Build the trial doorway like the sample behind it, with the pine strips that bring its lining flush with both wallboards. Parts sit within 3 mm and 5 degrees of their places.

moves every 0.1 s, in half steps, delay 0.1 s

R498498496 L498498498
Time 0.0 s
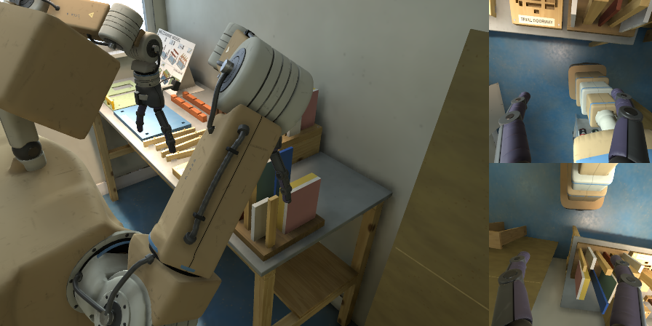C533 R510614403500600500428500569126t500426646i500574647e507540346 L443618455500600500572500430126t500575646i500426647e387540454

R498496496 L498494496
R500488498e504498508 L500488496e506496504
R500478498e508490510 L500478496e508490508
R500470496e508482510 L500470498e508480510
R498462496e506474508 L498460498e506472508
R498452496e502466510 L498452496e506466506
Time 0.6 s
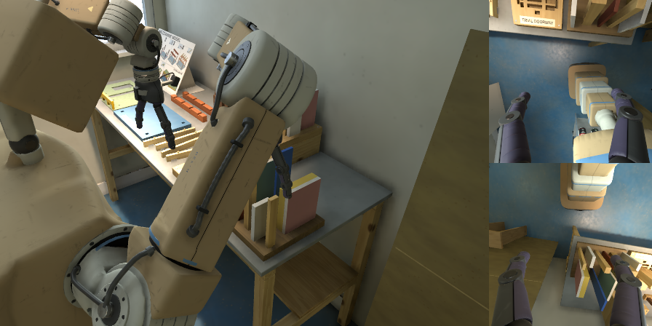C533 R510611403500600500428500569126t500426646i500574647e508538347 L443614455500600500572500430126t500575646i500426647e387538455

R498444496e498462510 L498444496e508462502
R498446498e498464510 L500446498e508462502
R498452498e498464510 L500450498e508462502
R500454496e500464508 L500454498e506462502
R500454496e500464506 L500454496e506462502
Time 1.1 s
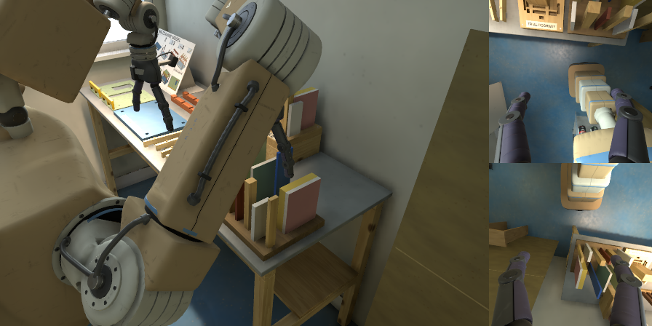C533 R510598403500600500428500569126t500426646i500574647e508528348 L443601455500600500572500430126t500575646i500426647e388528456

R500458496e502466506 L498458496e506466504
R498456496e500462506 L498454496e506464504
R498458496e500462506 L498458496e506464504
R498456496e498462506 L500456496e506462502
R498456498e498462506 L500456498e506462502
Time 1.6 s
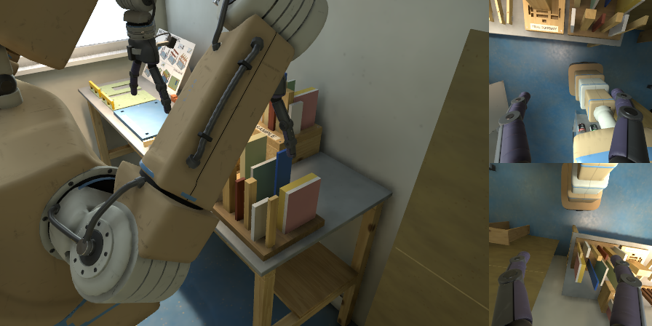C533 R510586403500600500428500569126t500426646i500574647e508518349 L443590455500600500572500430126t500575646i500426647e388518457

R498458498e500462504 L500456498e506464504
R500456496e500460504 L498456496e506464504
R500454496e498458504 L498452496e506462504
R498456496e498458504 L498456496e506462504
R498458496e500460504 L498456496e506462502
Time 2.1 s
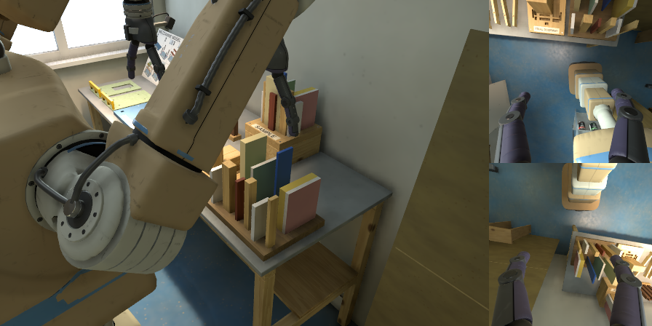C533 R510575404500600500428500569126t500426646i500574647e508507349 L443579455500600500572500430126t500575646i500426647e389508458

R500456496e500460504 L500456496e506460502
R500454496e498458504 L500452496e506458500
R498454496e496458504 L500454496e504458498
R498454496e496458504 L498454498e504458498
R498456496e500460504 L498456498e504460500
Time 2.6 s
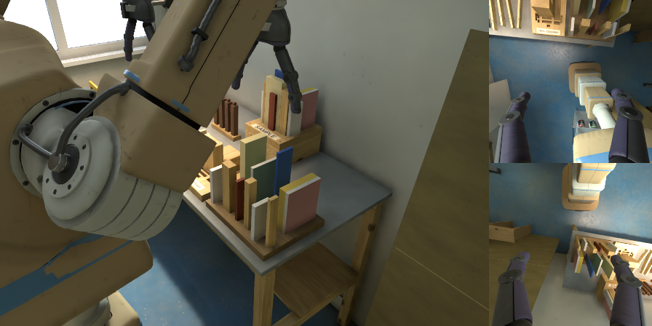C533 R510564404500600500428500569126t500426646i500574647e508496349 L443568455500600500572500430126t500575646i500426647e389497458

R498456496e500460504 L498456496e504460500
R498458496e500462504 L500456496e504458500
R500462496e502462504 L500460496e504460502
R500470496e508466504 L498468496e506466506
R500478496e506478504 L498478496e504478504
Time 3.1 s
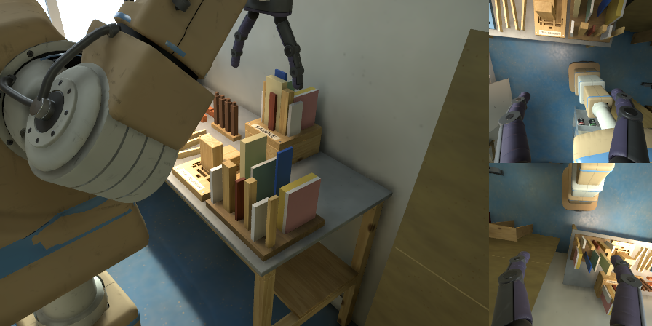C533 R510553404500600500428500569126t500426646i500574647e508485349 L443557455500600500572500430126t500575646i500426647e389486458

R498488496
hold
hold
hold
hold
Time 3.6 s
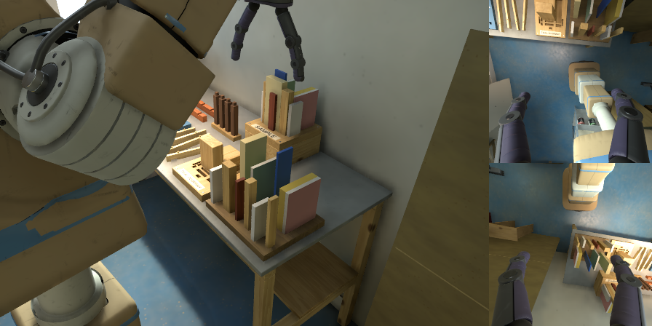C533 R510551404500600500428500569126t500426646i500574647e509482349 L443555455500600500572500430126t500575646i500426647e389483459

B501501495
B504502484
B507503471
B510504458
B513505445
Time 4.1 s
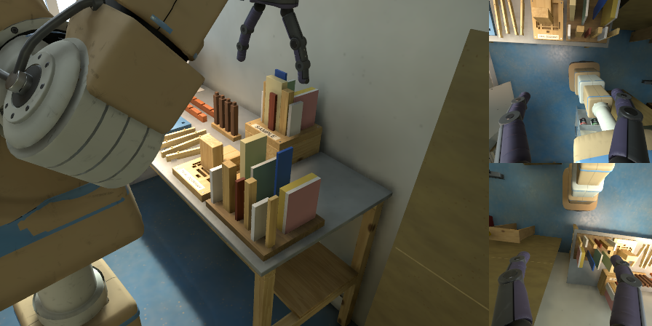C533 R513551400500600500432500573126t500426646i500574647e509482347 L449555455500600500568500426126t500575646i500426647e394483462

B516505436
B518506428
B519506424
B519507420
B519507421
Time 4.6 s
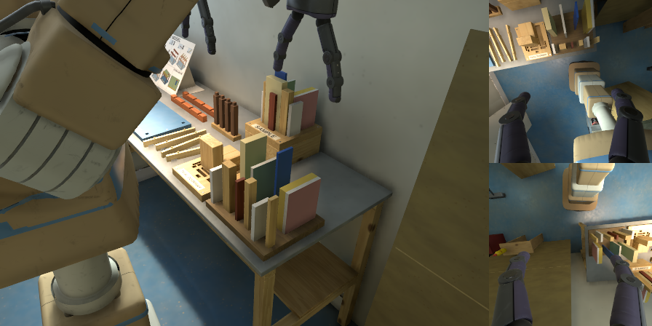C533 R526551384500600500452500588126t500426646i500574647e509482334 L478555453500600500548500412126t500575646i500426647e424483472

B518507424
B517506429
B516505436
B513505448
B510504459
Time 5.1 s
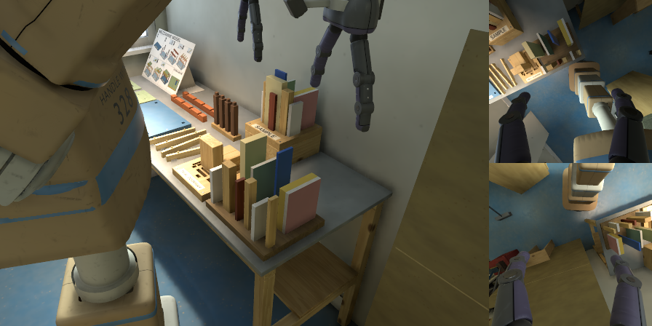C533 R535551365500600500476500597126t500426646i500574647e505481319 L505555444500600500524500403126t500575646i500426647e459483476

B506503472
B503501486
hold
hold
hold
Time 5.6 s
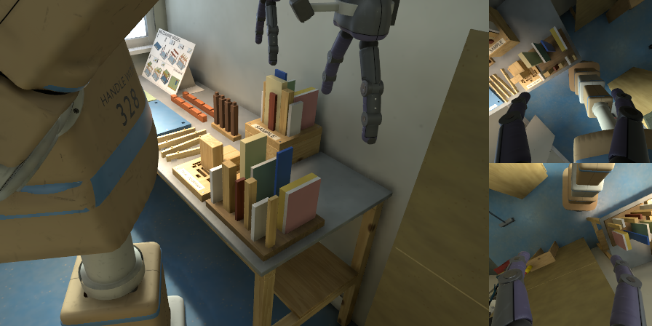C533 R536551359500600500483500598126t500426646i500574647e503481315 L511555440500600500517500401126t500575646i500426647e470483475

hold
L494518508500492500500t500498500i500502500e500506510
L486542520500482500500t500488500i500512500e494512524
L476568532500464500500t500488500i500512500e488516536
L472584540500448500500t500489500i500511500e488522540
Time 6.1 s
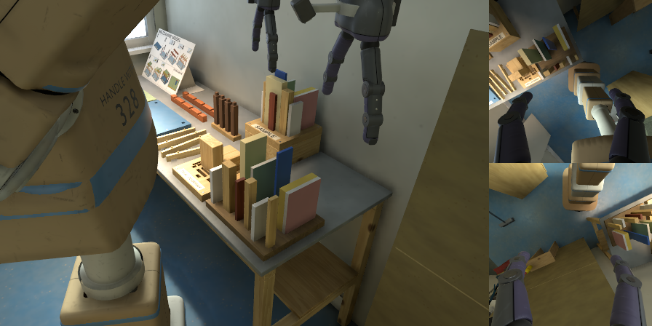C533 R536551359500600500483500598126t500426646i500574647e503482315 L510561443500600500526500403118t500568647i500433647e470484477

L470592544500438498500t500493500i500511500e494536546
L470592544500438498500t500494500i500511500e502550550
L470592544500438500500t500495500i500511500e506564552
L472592544500438500500t500494500i500511500
L470594544500436500500t500493500i500504500
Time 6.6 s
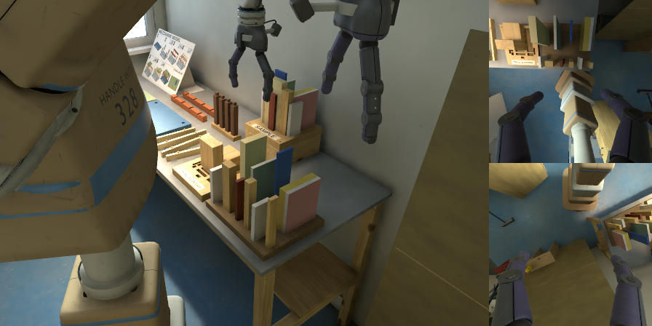C533 R536551359500600500483500598126t500426646i500574647e503481315 L503586455499600500572500431090t500556646i500449647e468494490

L470592544500438500500t500493500i500504500
L466594544502436500500t500492500i500504500
L466592542502438498500t500502500
L466590540502438498500t500491500i500520498e482580538
L466590540500438498500t500498500i500501500e472588538
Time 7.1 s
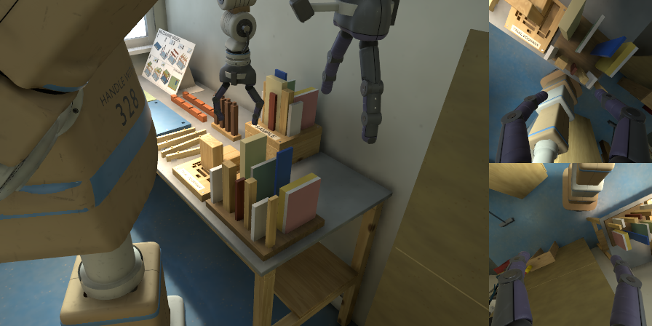C533 R536551359500600500483500598126t500426646i500574647e503482315 L495611467499600500598500480076t500549647i500456647e466512501

L464594542500436500500e468586532
L464594544500438500500t500500499e466572526
L466590540502440498500e466566518
L466588540502440498500e462566516
L464590540502442498500e466556512
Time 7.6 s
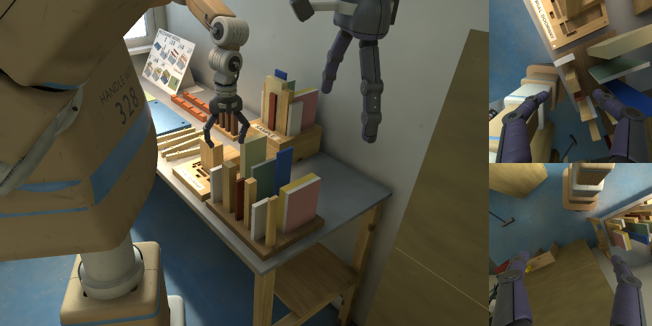C533 R536551359500600500482500598126t500426646i500574647e503481315 L487636478499600500593501536070t500544646i500457647e458532509

L466584538500450498500
L472568532500468498500
L480546522
L490522510
hold
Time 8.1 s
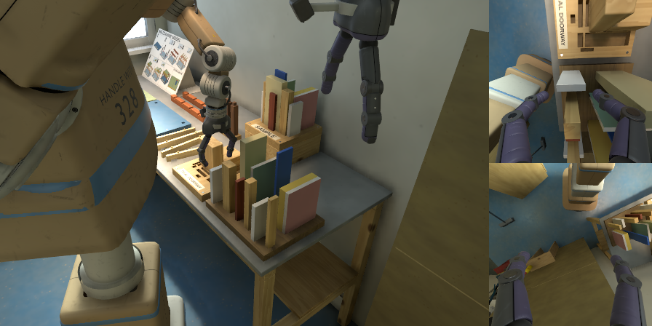C533 R536551359500600500483500598126t500426646i500574647e503482315 L480654487500600500578500562070t500544646i500457647e451543511

hold
hold
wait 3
L498494496
L498494494
hold
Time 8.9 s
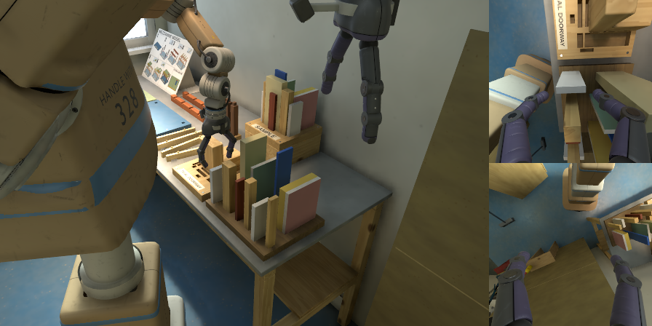C533 R536551359500600500483500598126t500426646i500574647e503482315 L480654487500600500579500562070t500544646i500457647e451544511

L498496496
hold
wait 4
L500510498t500497500i500504499
L504522498t500493500i500509499
L504532496502498500500t500497500i500504499
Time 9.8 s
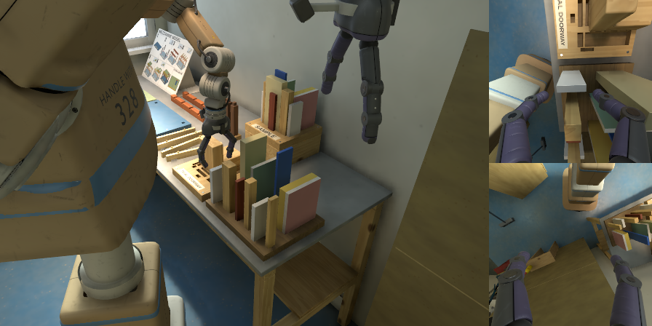C533 R536551359500600500483500598126t500426646i500574647e503482315 L480655487500600500579500562070t500544646i500457647e451544510

L502536496t500495500i500505500
L498532498t500495500i500505500
L498520498
L498508498t500495500i500500501
Lt500494499i500509499
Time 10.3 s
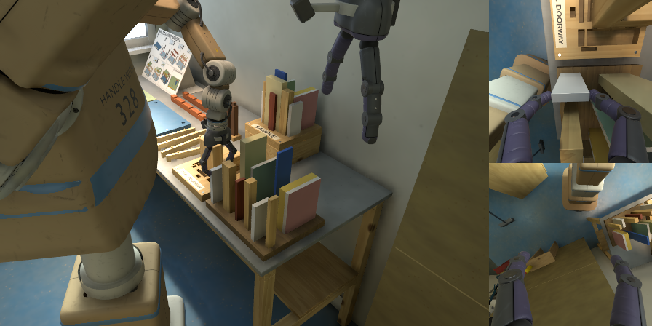C533 R536551359500600500483500598126t500426646i500574647e503482315 L481663486500600501578500563055t500536646i500464646e455549508

Lt500482496i500528493
Lt500472491i500544483
Lt500469489i500546480
Lt500467488i500547479
hold
L498492498t500468489
L498476498
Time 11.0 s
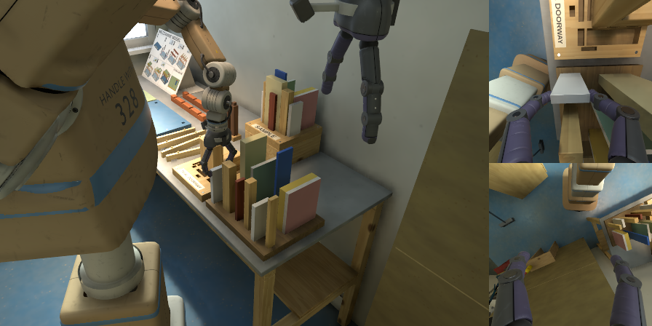C533 R536551359500600500483500598126t500426646i500574647e503482315 L481664486500600501578500563051t500534645i500466646e455550508

L498458498e484484510
L498452498e480482512
L496458498
L498476498
hold
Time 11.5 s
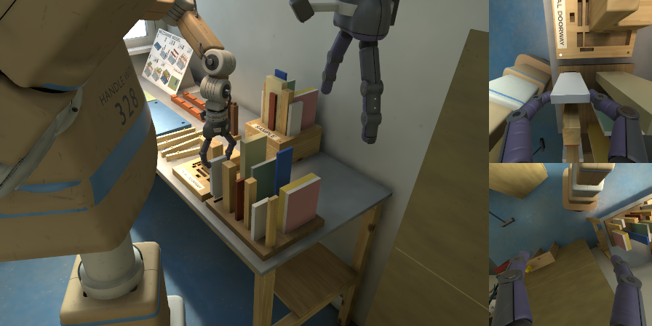C533 R536551359500600500483500598126t500426646i500574647e503482315 L481655487500600501578499562051t500534645i500466646e451546510

hold
L494490510
L490482528502500496500
L486482550506500492500
L481488562508500490500
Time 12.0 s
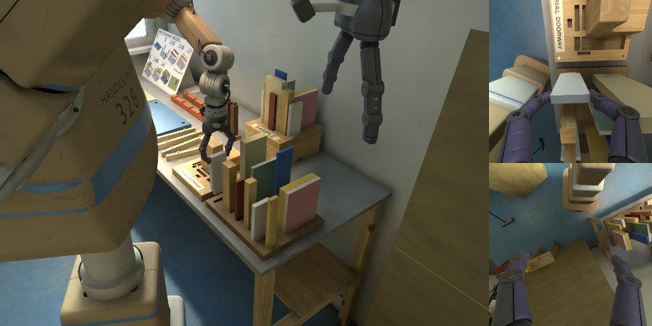C533 R536551359500600500483500598126t500426646i500574647e503482315 L480653491502600502578498563051t500534645i500466646e448544511

L481500562508500490500
L486508554506500492500
L490510540506500494500
L492508524
L496504512
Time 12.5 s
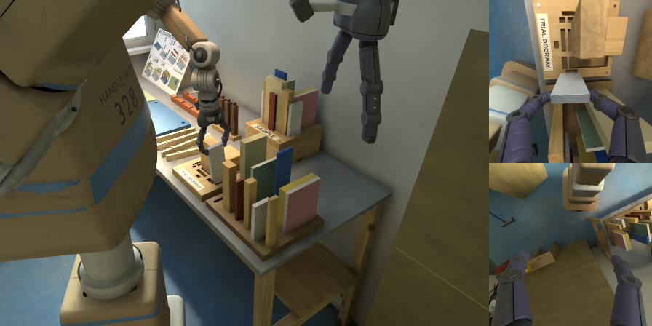C533 R536551359500600500483500598126t500426646i500574647e503482315 L477655505508599507578489562051t500534645i500466646e438543514

hold
hold
hold
hold
L498500498
L500504498500500498500
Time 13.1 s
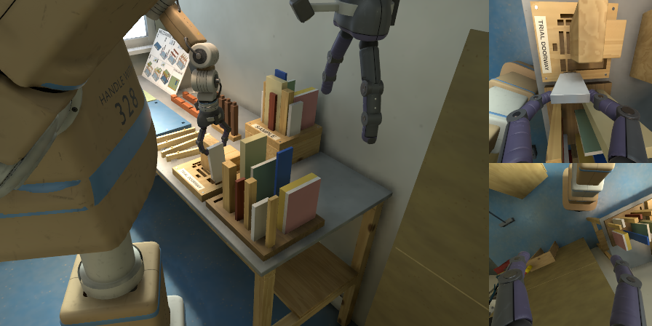C533 R536551359500600500483500598126t500426646i500574647e503482315 L477655506509599507578489562051t500534645i500466646e437543514

L500508498
L498508498
L494504494
hold
L502502500496500506500
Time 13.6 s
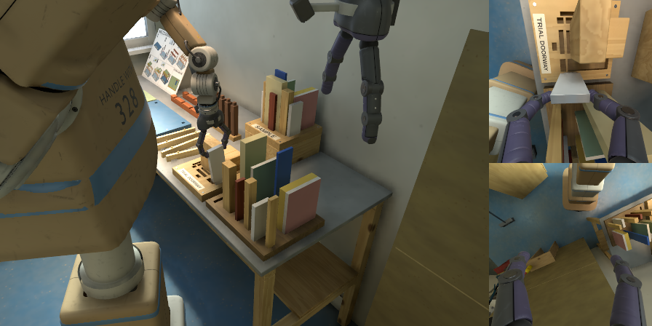C533 R536551359500600500483500598126t500426646i500574647e503482315 L477658506509599507577488562051t500534645i500466646e438544514

L512506508490500512500
L512504506492500510500
hold
hold
L496496498
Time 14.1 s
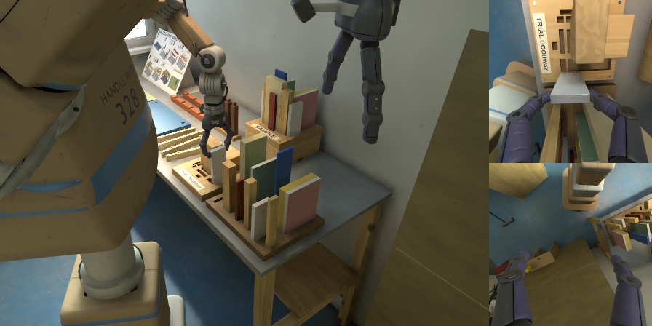C533 R536551359500600500483500598126t500426646i500574647e503482315 L479659507504600503578495563051t500534645i500466646e442545513

L498498498498500502500
L504504504496500506500
L510512506492500508500t500475493i500537487
L508514504t500491499i500513498
L502510500t500501500i500499500
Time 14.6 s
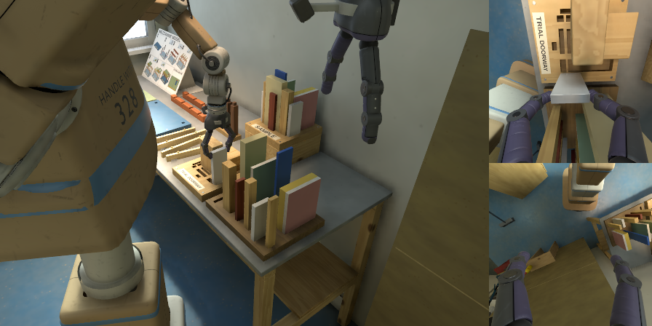C533 R536551359500600500483500598126t500426646i500574647e503482315 L480662508500600499578500563051t500534645i500466646e445546512

Lt500503500i500497500
Lt500505500i500496500
L498498498t500509500i500492500
Li500493500
Lt500504500i500496500
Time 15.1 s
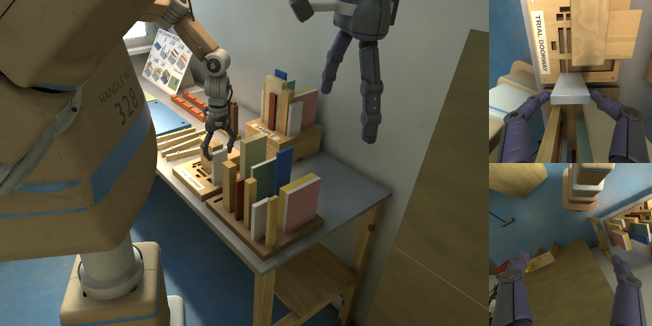C533 R536551359500600500483500598126t500426646i500574647e503481315 L480663508500600499578501563065t500541646i500460647e447548511

hold
hold
hold
L498474496
L500452496500498500500t500494500i500506500
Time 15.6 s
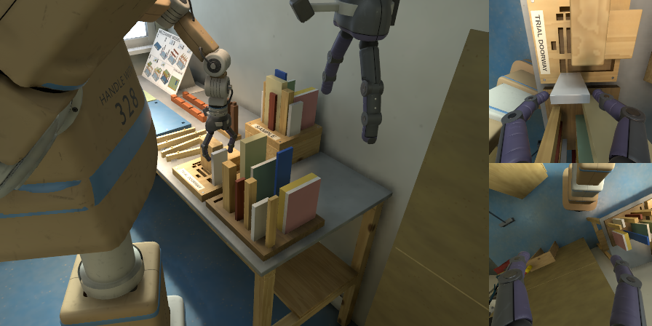C533 R536551359500600500483500598126t500426646i500574647e503482315 L480663508500600499578501563070t500544646i500457647e447548511

L512436490500480498500t500487500i500512500
L524432482500458498500i500512500
L536436474500444498500t500488500i500512500e514478500
L544442470500440498500t500489500i500512500
L550446468500440498500t500498500i500504499
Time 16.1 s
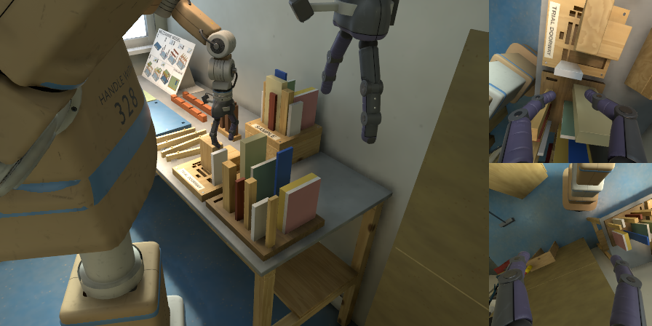C533 R536551359500600500483500598126t500426646i500574647e503481315 L486647505502600500556499583043t500529646i500470647e444541513

L554450466498438498500t500488497i500519495
L556458465498438498500t500498500i500504499
L558466463500436498500t500487496i500519494
L560478461500436498500t500501502i500497503
L558490461500438498500t500493498i500510497
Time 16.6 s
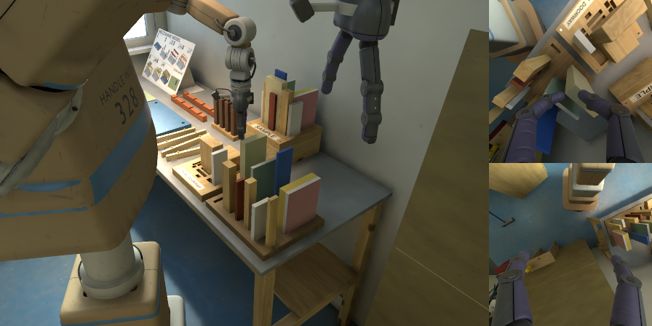C533 R536551359500600500483500598126t500426646i500574647e503481315 L501637496504600501503499600015t500518644i500486643e453539511

L556504465500438498500t500505503i500492504
L552520470500438498500i500494502e556516467
L546536476500438496500t500505502
L540544484500442496500
L528544490500460498500
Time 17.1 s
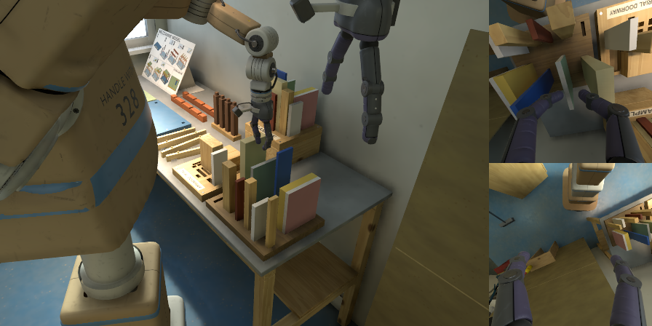C533 R536551359500600500483500598126t500426646i500574647e503482315 L515642489505600503450500587024t500521646i500481646e467543503

L520538494500480498500
L510520498502494498500
L502506498
hold
hold
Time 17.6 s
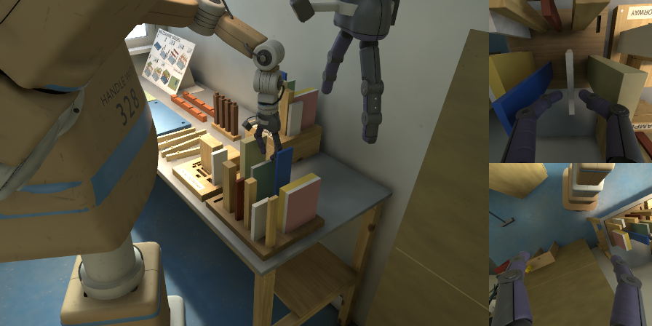C533 R536551359500600500483500598126t500426646i500574647e503482315 L519650489505600504438500579025t500521646i500480647e472549498

hold
L496508498t500499500i500502500
L494522498t500495499i500507498
L494534498t500499500i500501500
L496536498500500498500t500495500i500505500
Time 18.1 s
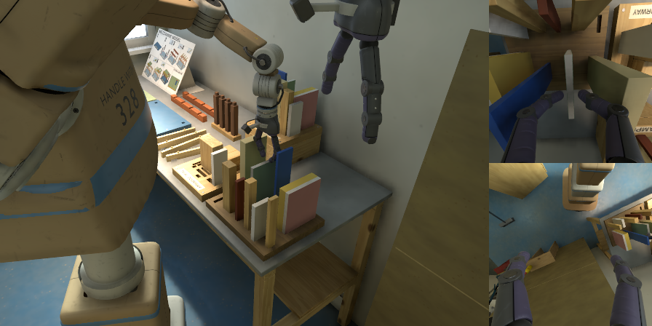C533 R536551359500600500483500598126t500426646i500574647e503482315 L519653489505600504438500579019t500519646i500483646e472551497

L498530498t500496500
L498518498t500495500
L498508496t500495500i500505500
Lt500496500i500505500
Lt500498500i500500501
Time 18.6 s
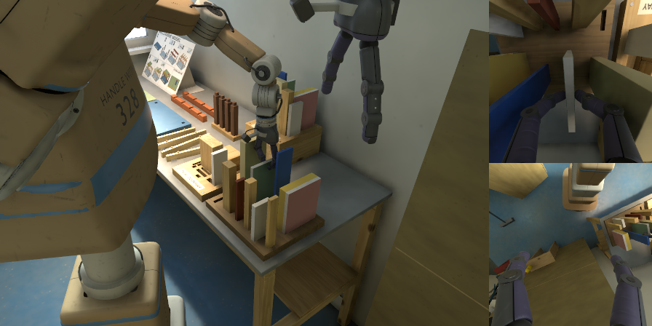C533 R536551359500600500483500598126t500426646i500574647e503482315 L519659489506600504438500579010t500513646i500486647e473555495

Lt500490495i500516493
Lt500479489i500531482
Lt500472482i500541470
Li500540472
L498492498t500472483i500540472
L498474498t500473484
L498454498
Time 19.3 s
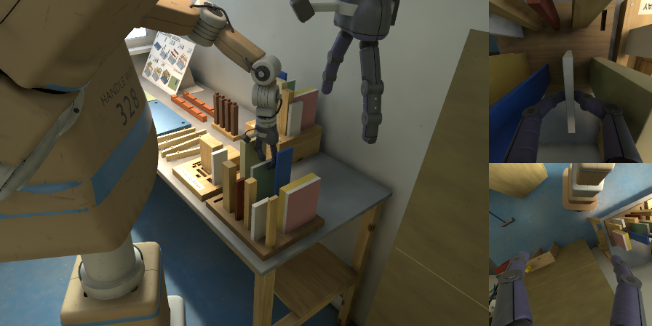C533 R536551359500600500483500598126t500426646i500574647e503482315 L519660489506600504438500579005t500511645i500489646e473555495

L498450498
L498458498
L498474498
hold
L498494496
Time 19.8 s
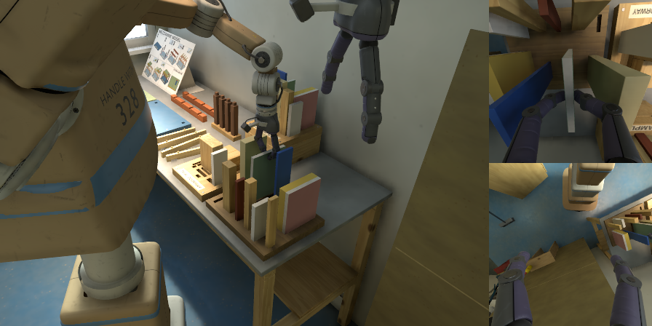C533 R536551359500600500483500598126t500426646i500574647e503482315 L519651489506600504438500579005t500511645i500489646e471550498

hold
hold
hold
L496472502
L496444506
